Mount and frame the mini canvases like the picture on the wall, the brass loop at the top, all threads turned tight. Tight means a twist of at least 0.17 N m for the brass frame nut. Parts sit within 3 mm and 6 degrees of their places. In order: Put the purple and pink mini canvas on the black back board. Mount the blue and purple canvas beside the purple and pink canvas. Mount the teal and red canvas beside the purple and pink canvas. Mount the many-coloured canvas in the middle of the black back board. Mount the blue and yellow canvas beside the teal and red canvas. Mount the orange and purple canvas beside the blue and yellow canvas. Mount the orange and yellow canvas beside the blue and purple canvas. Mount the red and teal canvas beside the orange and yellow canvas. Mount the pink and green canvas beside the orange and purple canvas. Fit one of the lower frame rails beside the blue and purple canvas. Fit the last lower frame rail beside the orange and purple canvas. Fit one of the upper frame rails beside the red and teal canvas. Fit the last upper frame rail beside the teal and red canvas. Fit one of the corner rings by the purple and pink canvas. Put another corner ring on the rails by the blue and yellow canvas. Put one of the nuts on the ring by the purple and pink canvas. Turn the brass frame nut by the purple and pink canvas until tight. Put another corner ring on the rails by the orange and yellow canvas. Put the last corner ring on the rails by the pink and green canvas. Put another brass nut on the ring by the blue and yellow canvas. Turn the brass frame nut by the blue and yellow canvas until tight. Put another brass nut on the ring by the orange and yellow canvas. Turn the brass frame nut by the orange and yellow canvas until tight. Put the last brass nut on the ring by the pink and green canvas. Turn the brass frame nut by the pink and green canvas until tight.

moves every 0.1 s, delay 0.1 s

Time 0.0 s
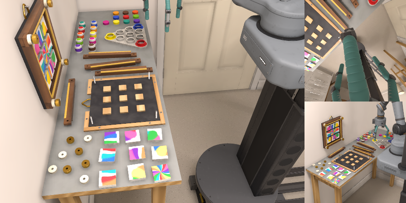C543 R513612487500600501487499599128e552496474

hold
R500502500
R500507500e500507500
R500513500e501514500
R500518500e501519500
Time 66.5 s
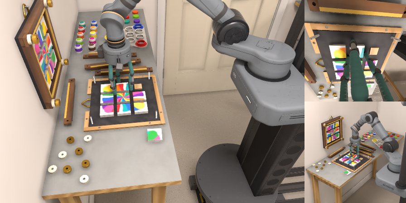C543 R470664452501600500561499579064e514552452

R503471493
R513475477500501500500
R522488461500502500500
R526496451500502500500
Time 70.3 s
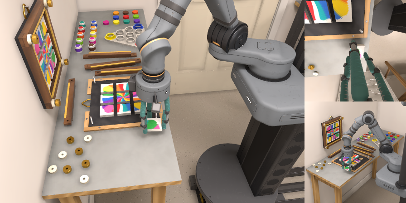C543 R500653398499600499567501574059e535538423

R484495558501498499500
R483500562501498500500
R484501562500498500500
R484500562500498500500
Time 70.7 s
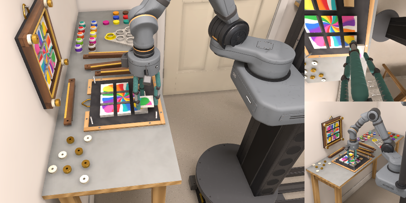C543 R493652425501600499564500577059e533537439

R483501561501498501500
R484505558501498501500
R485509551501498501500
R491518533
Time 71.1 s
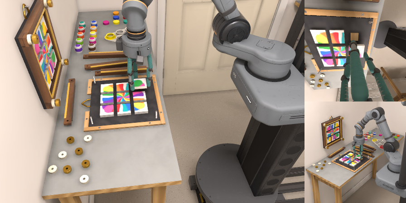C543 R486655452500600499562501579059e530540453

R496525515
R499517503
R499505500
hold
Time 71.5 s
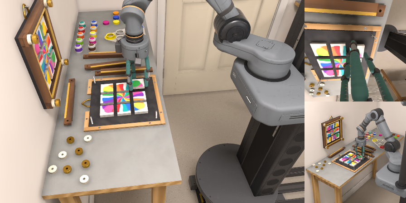C543 R485661454500600500562500579059e526543455

hold
R500501499
R501503499
R501504499500499499500
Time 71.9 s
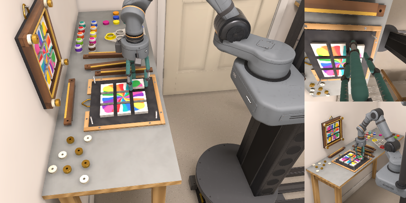C543 R485661454500600500562500579059e525543455

R500504500
R500504500
R500504500
R500504500
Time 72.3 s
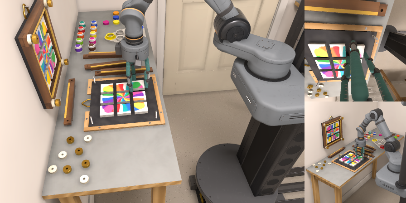C543 R486663454501600500561500579059e524544455

R500504500
R500504500
hold
hold
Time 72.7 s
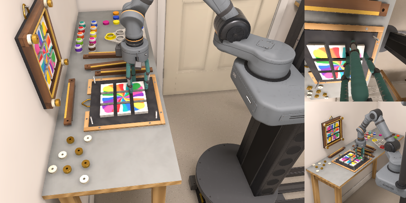C543 R486664454501600500561500579059e523545455

R500501500500500500510
R500501500500500500505
hold
hold
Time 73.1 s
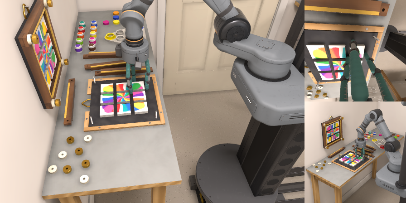C543 R486664454501600500561500579064e523545455

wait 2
R499485501
R496472506500502500493
R487476523500507500500
R476489540500511500488
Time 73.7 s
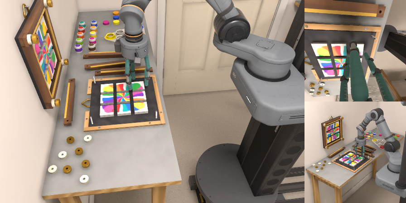C543 R483656458500600500564500576058e526543457

R470497550500513500500e487517528
R470501550500513500496
R477507540501511501500
R484512526501508501500
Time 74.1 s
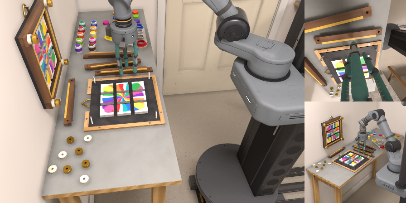C543 R472656477501600499577500564048e520551468

R492509512
R497503504
hold
hold
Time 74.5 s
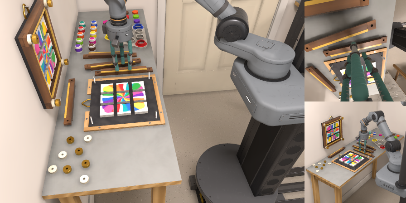C543 R470659482500600500580500560048e518553470

hold
hold
R501504500
R501508500
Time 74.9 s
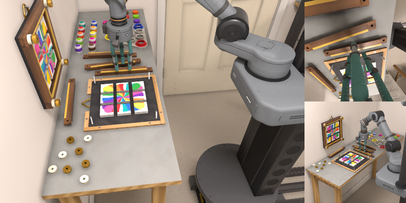C543 R470659482500600500580500561048e518553470

R501509500
R500508500
R500506500
R500505500
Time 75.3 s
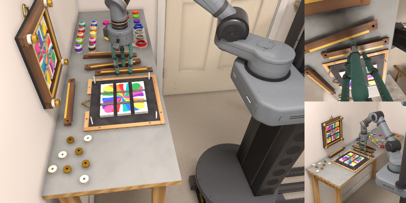C543 R470663482500600500580500561048e517555470

hold
hold
hold
R500500500500500500481
hold
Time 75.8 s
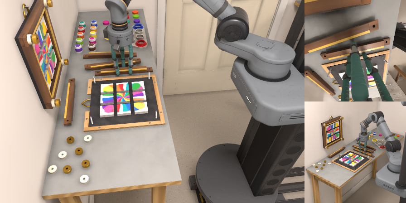C543 R470664482500600500580500560048e516555470

R500501500
hold
hold
hold
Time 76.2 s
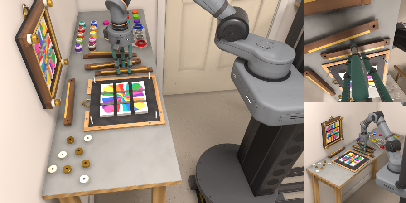C543 R470664482500600500580500560039e516555470

hold
hold
R500484500
R499467498500498500500
R494460487500488500500
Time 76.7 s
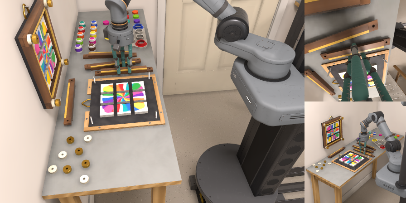C543 R470657482500600500579500561038e519552470

R487465473500476500500
R479480459500463500500
R474494449500453500500
R472500445500449500500
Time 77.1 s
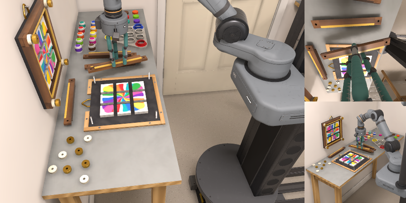C543 R463647468500600500546500589038e516551460

R472500445500449500500
R473500445500449501500
R474501447500450501500
R479507458499460501500
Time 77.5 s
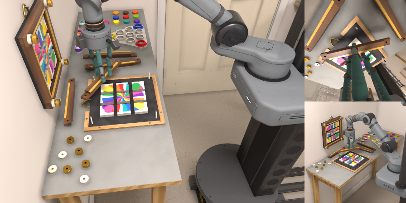C543 R451647444501600500471500596038e506559444

R485512472499473501500
R492509487499486501500
hold
hold
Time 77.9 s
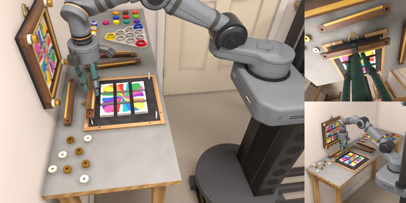C543 R445651434500600500439500580038e502564440

hold
hold
R500501501501500500500
R500503502
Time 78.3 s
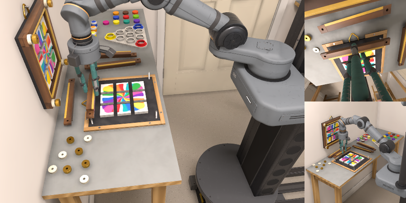C543 R445651434500600500440500580038e503564440

R500505501
R500505501
R500505500
R500505500
